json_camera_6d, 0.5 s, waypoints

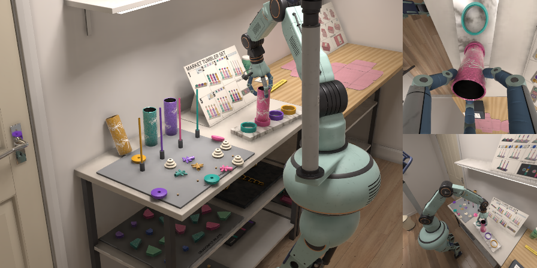R 277 -187 2375, 24 85 46, -21 -42 88, 53, tips 0 -34 146, 31 17 146, -29 16 146. Base. Camera 1057, 0 -90 -44
{"arm": {"position": [0.277, -0.187, 2.375], "rotation": [-0.948, 0.309, -0.073, -0.205, -0.421, 0.884], "gripper": 0.053, "thumb": [0.000, -0.034, 0.146], "index": [0.031, 0.017, 0.146], "middle": [-0.029, 0.016, 0.146]}, "base": [0.000, 0.000, 0.000]}

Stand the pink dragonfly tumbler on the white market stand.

{"arm": {"position": [0.277, -0.177, 2.380], "rotation": [-0.948, 0.308, -0.073, -0.205, -0.422, 0.883], "gripper": 0.052, "thumb": [0.000, -0.036, 0.146], "index": [0.031, 0.018, 0.146], "middle": [-0.029, 0.017, 0.146]}, "base": [0.000, 0.000, 0.000]}
